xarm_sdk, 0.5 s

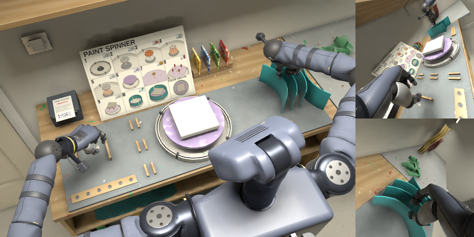R 587 -412 142, 0 0 -100, 18 -98 0, 18, tips 15 31 125, 23 64 126, 6 63 125, -10 40 66, -21 39 60. L 458 346 190, 16 -19 -97, -62 74 -25, 10, tips 15 -30 124, 15 -66 126, 6 -44 74, -10 -40 66, -21 -39 60. Base. Camera -208 246 1199, 56 -15 -82, -30 -95 -3
right.set_servo_cartesian([586.8, -412.3, 142.3, 180.0, 0.1, 10.4])
right.set_gripper_position(158)
right.move_thumb(15.2, 30.6, 124.6)
right.move_index(23.4, 63.7, 125.8)
right.move_middle(6.1, 63.3, 125.4)
right.move_ring(-9.7, 40.0, 66.2)
right.move_little(-21.4, 39.2, 59.7)
left.set_servo_cartesian([457.9, 346.3, 190.1, -165.7, 0.1, -139.9])
left.set_gripper_position(93)
left.move_thumb(15.1, -29.6, 124.2)
left.move_index(15.3, -66.5, 125.9)
left.move_middle(6.3, -43.7, 74.2)
left.move_ring(-10.2, -40.0, 66.3)
left.move_little(-21.2, -38.9, 59.6)
base.move(0.0, 0.0, 0.0)

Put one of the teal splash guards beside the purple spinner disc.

right.set_servo_cartesian([589.2, -413.5, 115.8, 180.0, 0.1, 10.4])
right.move_thumb(15.4, 30.6, 124.6)
right.move_index(23.4, 63.6, 125.8)
right.move_middle(5.9, 63.4, 125.7)
right.move_little(-21.2, 39.2, 59.8)
left.set_servo_cartesian([457.8, 346.2, 190.1, -165.7, 0.1, -139.9])
left.set_gripper_position(98)
left.move_thumb(15.0, -29.7, 124.2)
left.move_index(14.8, -66.3, 125.9)
left.move_middle(6.2, -43.7, 74.1)
left.move_ring(-10.4, -40.2, 65.6)
left.move_little(-20.8, -38.8, 59.7)
